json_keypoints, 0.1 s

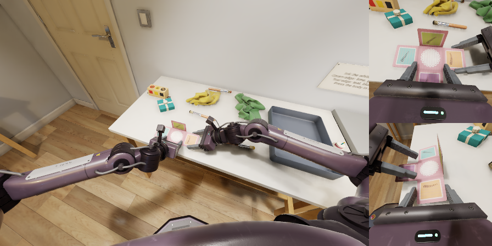R 484 -109 15, 39 69 -61, 87 -49 0, 72. L 484 -15 32, 69 -39 -61, -50 -87 -1, 68. Base. Head -9 48. Camera 132 -14 545, 66 -11 -75, -16 -99 0
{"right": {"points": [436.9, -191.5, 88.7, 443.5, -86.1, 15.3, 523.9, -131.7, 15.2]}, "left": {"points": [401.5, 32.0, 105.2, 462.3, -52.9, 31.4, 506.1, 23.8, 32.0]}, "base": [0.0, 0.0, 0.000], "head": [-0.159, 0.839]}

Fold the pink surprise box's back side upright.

{"right": {"points": [437.7, -191.5, 88.3, 448.4, -88.4, 15.0, 520.6, -130.2, 14.2]}, "left": {"points": [367.2, 47.9, 106.7, 437.7, -21.0, 34.1, 462.1, 20.7, 34.2]}, "base": [0.0, -0.3, 0.000], "head": [-0.157, 0.837]}
